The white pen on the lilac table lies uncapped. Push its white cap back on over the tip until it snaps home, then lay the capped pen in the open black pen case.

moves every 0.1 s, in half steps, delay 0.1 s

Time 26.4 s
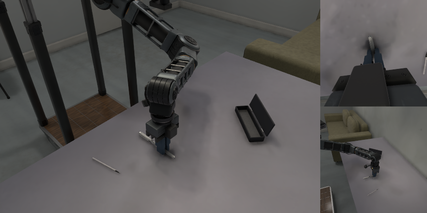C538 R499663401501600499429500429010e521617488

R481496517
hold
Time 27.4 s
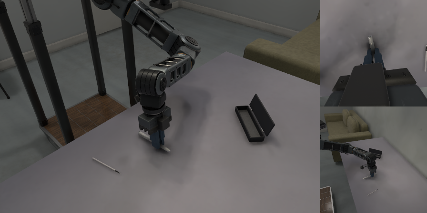C538 R496658404513598488430500429010e524617493

R490458508467500467500
R489458510467500465500
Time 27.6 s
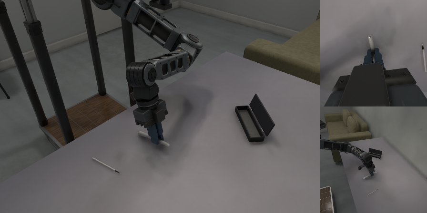C538 R495654405524594476430500429010e525617496

R488460513467500465500e510492511
R484464516467500465500e512490511
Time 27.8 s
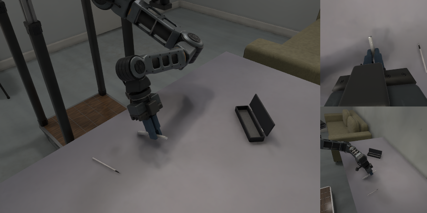C538 R494650406536586464430500429010e527617497

R483466519467500465500e506492506
R476468523467500465500e502496499
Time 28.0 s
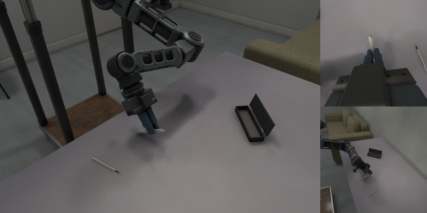C538 R492646407546576454430500429010e528616498

R471470527467500465500e497498492
R467474533467500465500e493498486
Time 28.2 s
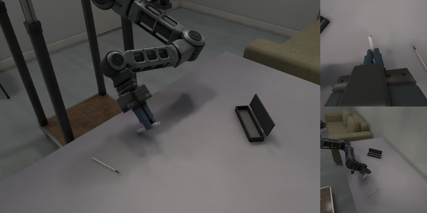C538 R489643410555563445429500429010e527616497

R465476533467500467500e490496478
R470482529471500472500e486504479
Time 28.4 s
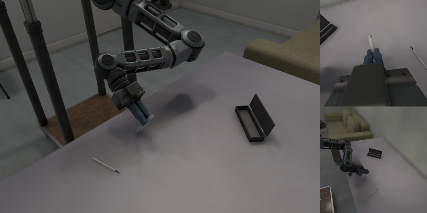C538 R487641413561552440429500429010e527615496

R476488523478500478500e470562512
R480490522481498481500e463594534
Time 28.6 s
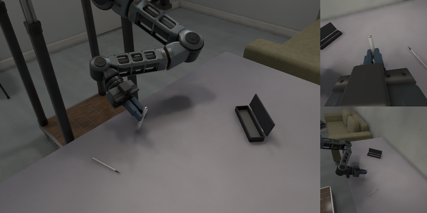C538 R483639416566535434429500430010e524620496

R480490522483498483500e464578531
R481490519483500483500e474550522
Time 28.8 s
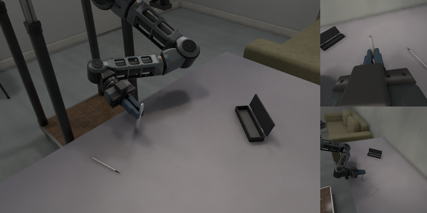C538 R481639419568527432430500429010e520629499

R488494513489500487500e484530514
hold
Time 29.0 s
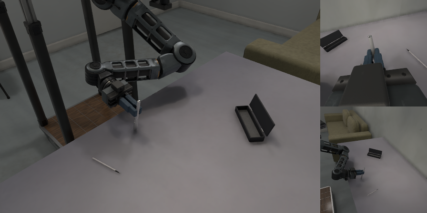C538 R479638421570519431429500429010e519632501

R498496501
hold
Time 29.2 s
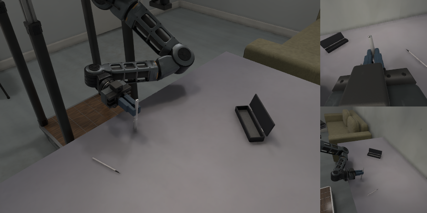C538 R479638421570517431430501429010e518633501

hold
R499498503
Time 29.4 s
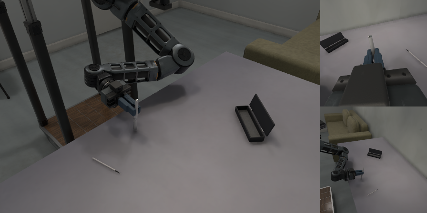C538 R479638421570517431430501429010e518633501

R497500503e493516511
R495500504e489524517
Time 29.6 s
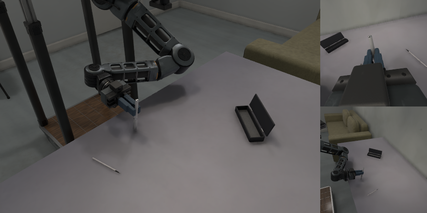C538 R479638421570517431430501429010e518634502

R496502506e489524517
R497502503498500501500e490520514
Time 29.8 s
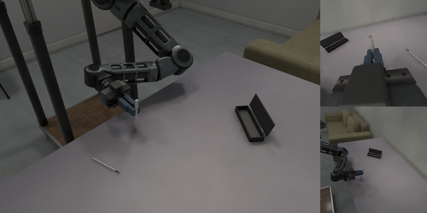C538 R478638421570518431430500429010e516636503

R500502500e490520514
R501502497e491520516
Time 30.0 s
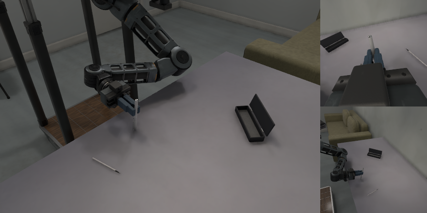C538 R478638421570517431430500429010e516638505

R503500497e491518516
R504500494e491518516
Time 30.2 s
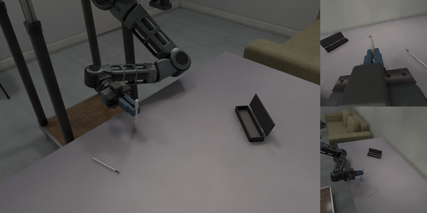C538 R478638421570517431430500429010e515639506

R504500494e489518517
R501502497e489518517
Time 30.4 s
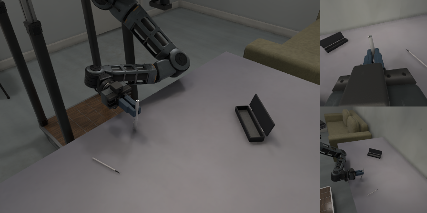C538 R479639420570517431430500429010e514642508

R499500503e488518515
R497502503e486520515
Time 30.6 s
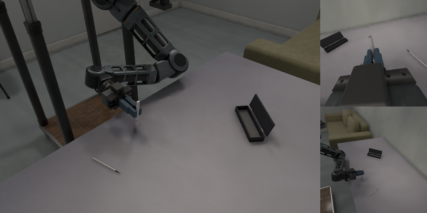C538 R479639420570517431430500429010e513643509

R495502504e484520516
R495504504e484520516
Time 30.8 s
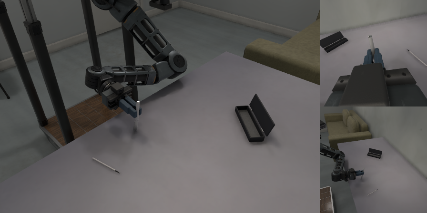C538 R479639420570517431430500429010e511645510

R497506503e484520516
R497506503e489516512
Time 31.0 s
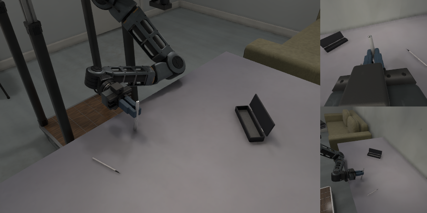C538 R479639421570516431430499429010e509648513

Re494508506
hold
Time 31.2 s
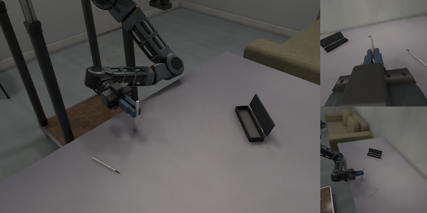C538 R479639421570516430430499429010e509649513

hold
R498504501503500501505
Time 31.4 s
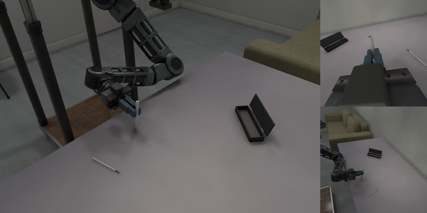C538 R479639421570516430430499429010e509649514

R498490501e487514505
R505474502505500502500e476526515
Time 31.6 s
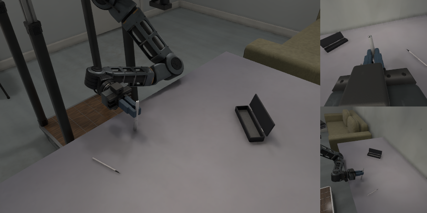C538 R479639421570517431430500429010e508650514

R539470501516502503500e478528533
R572480500527504503500e507504538
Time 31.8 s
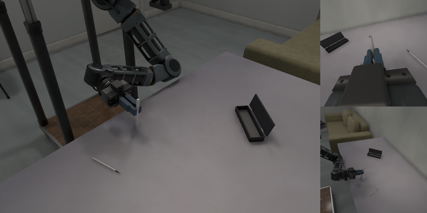C538 R482636421569522431429503429010e505653517

R594490503535504505500e537478534
R603492504539506508500e552460527
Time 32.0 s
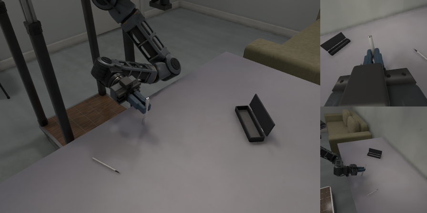C538 R492635421568531434428511431010e508651521

R607494503541508509500e557454525
R607496503541510509500e556450521
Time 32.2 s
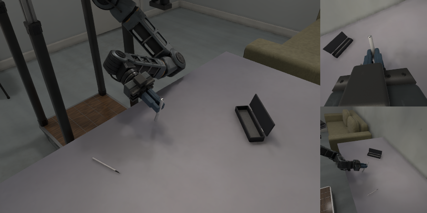C538 R504635421565544438426518436010e514646523

R605496504541512509500e566432519
R603496504539512510500e567424517
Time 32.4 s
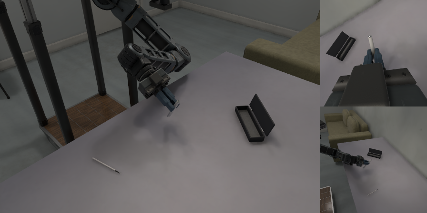C538 R513635421562552441423524440010e518644524

R606494506540512511500e558426516
R603496504538514512500e549432513
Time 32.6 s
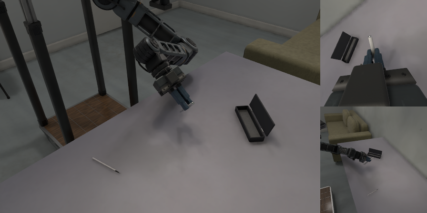C538 R527635421556565449419530450010e528632527

R605494504535516509500
R605492504530516507500
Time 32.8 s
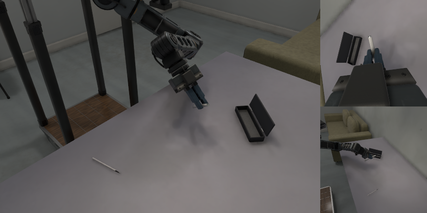C538 R536635422552572454416533456010e530628528

R605490504524518502500
R604490502518518498500
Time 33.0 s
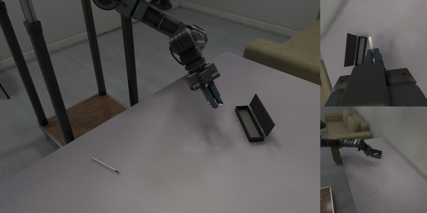C538 R550634422547579459412536468010e536619529

R602488501514516493500e513472506
R591490500509516490500e499500496
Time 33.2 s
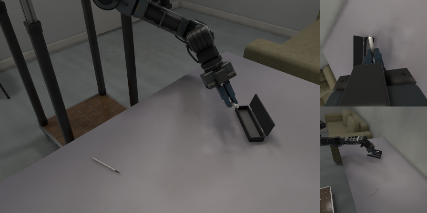C538 R562633422546580461411539476010e537615530

R570492499506512492500e496508495
R546494499504508494500
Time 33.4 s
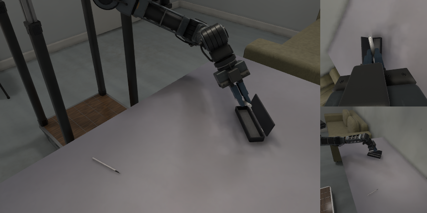C538 R569633422546580461411541480010e537615530

R521494499
R504496501
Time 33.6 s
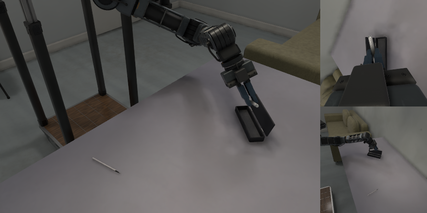C538 R573632422546580461411543483010e537615529

hold
hold
hold
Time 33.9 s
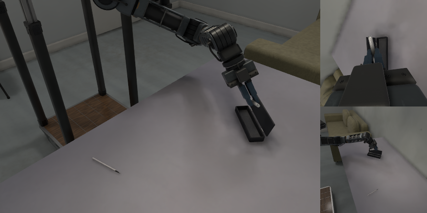C538 R573633422546580461411543483010e537615530

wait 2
R496498499
hold
R496496499
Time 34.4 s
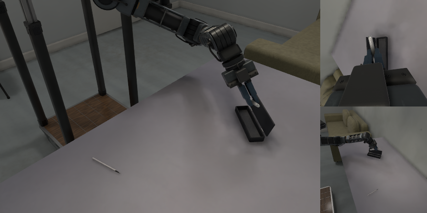C538 R573633422546580461411543483010e537615529

hold
hold
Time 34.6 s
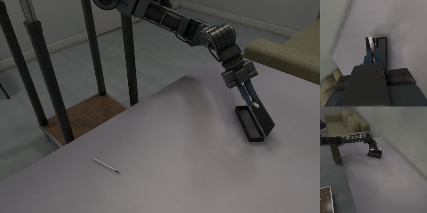C538 R573633422546580461411543483010e537615529

R501504502506500506500
R503516503513502514500
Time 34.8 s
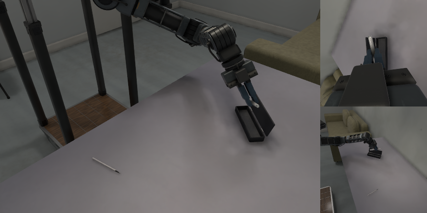C538 R573633422545581462411542484010e537615529

R506530506521502524500
R508538510531502534500
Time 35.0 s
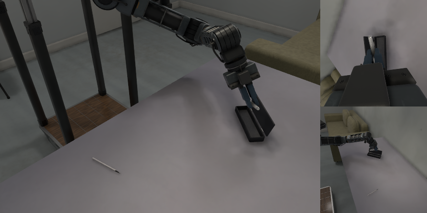C538 R574637422537587468407535487010e538613526

R508540510535502539500
R508542510535502541500
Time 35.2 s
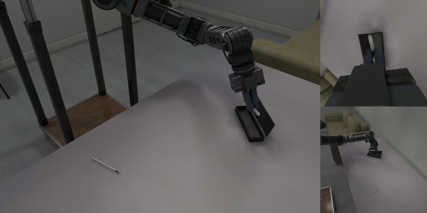C538 R575642423524595480403522492010e538609519

R508546510532502538500
R507548508528502533500
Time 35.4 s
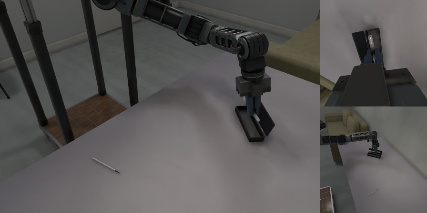C538 R576647424509599492401509495010e537605511

R502546506518502521500
R499536503506500506500
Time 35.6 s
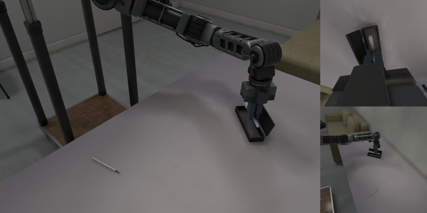C538 R576652425500600500400500496010e536604505

R501520502
hold
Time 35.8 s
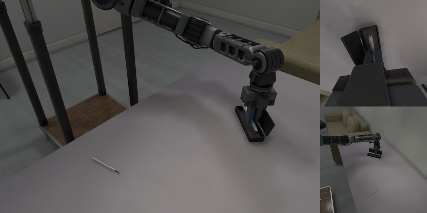C538 R577655425500600500400500495010e535605505

R498498501
hold
hold
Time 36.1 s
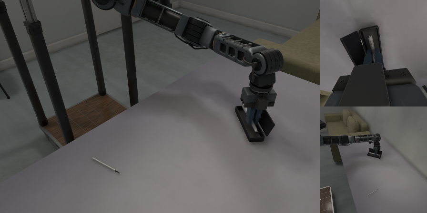C538 R576656425500600500400500495010e535605505

R499498503
R501502502
R501506502
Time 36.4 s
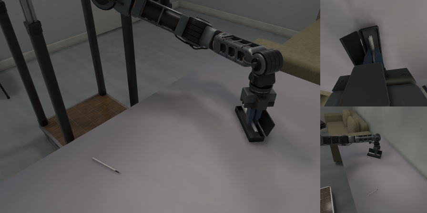C538 R577656425500600500400500495010e535605505

R498508501500498500500
R498508501
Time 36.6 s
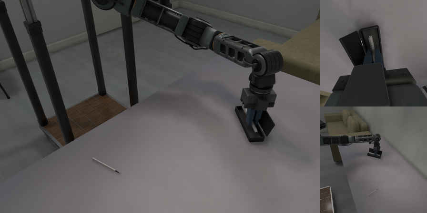C538 R577657425500600500400500495010e535605505

R498506501
R498506501
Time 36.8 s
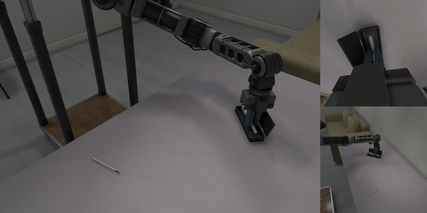C538 R577658425500600500400500494010e535606505

R498508501
R498508501e500500500
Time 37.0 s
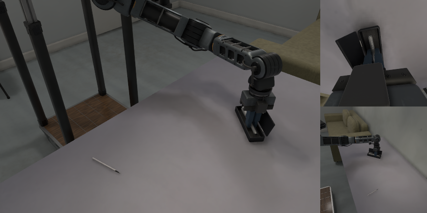C538 R577660425500600500400500494010e534607505

R498508501e501498497
R500506500
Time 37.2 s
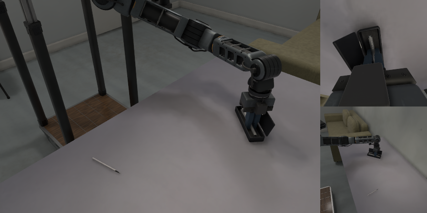C538 R577661425500600500400500494010e535607505

R498508501
R498496501
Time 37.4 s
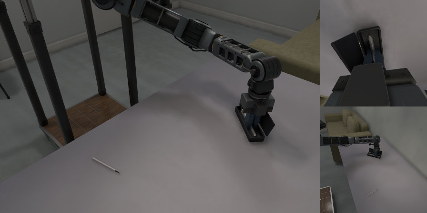C538 R577662425500600500400500494010e534607505

hold
hold
hold
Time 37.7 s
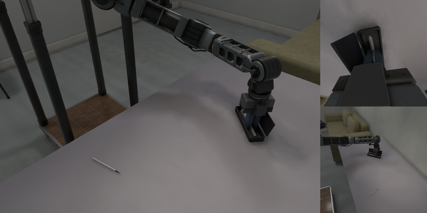C538 R577662425500600500400500494010e535607505

hold
hold
R498496501500500500510
R498496501500500500505
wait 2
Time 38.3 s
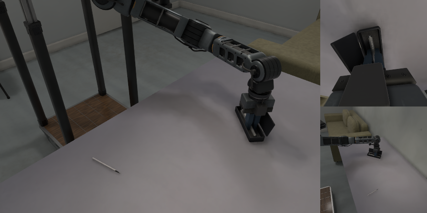C538 R577662425500600500400500494011e534607505

hold
hold
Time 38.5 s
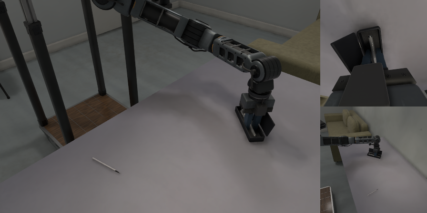C538 R577662425500600500400500494015e534607505

hold
R498484501
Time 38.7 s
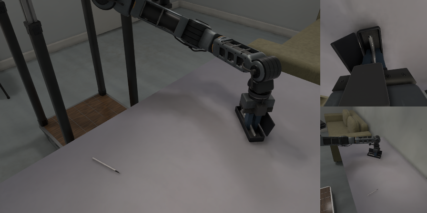C538 R577662425500600500400500494015e535607505

R498466501
R498442501499500498500
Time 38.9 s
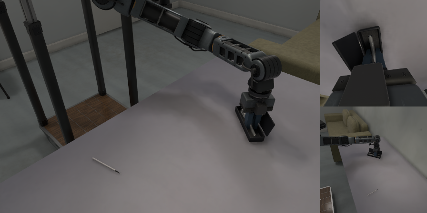C538 R577659425500600500400500494015e535606505

R500424500496500495540
R500416500490500491540
